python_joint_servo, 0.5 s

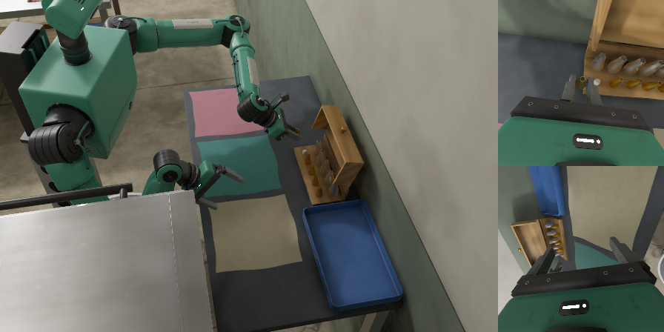R joints 21 14 -8 140 -156 109 -89, 528 -196 993, 68 24 -69, -60 -36 -71, 110. L joints 80 32 -92 105 31 -88 93, 699 142 926, 71 23 -67, 29 -96 -2, 21. Torso joints 608. Base. Camera 750 -1061 2126, -12 65 -75, 99 17 0
right.servo_j([0.368, 0.246, -0.135, 2.448, -2.717, 1.900, -1.560])
right.gripper.move(0.110)
left.servo_j([1.391, 0.554, -1.601, 1.835, 0.538, -1.540, 1.626])
left.gripper.move(0.021)
torso.move(0.608)
base.move(0.000, 0.000, 0.000)

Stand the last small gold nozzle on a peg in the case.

right.servo_j([0.366, 0.246, -0.134, 2.448, -2.716, 1.899, -1.561])
left.servo_j([1.376, 0.442, -1.604, 1.692, 0.519, -1.505, 1.621])
left.gripper.move(0.017)
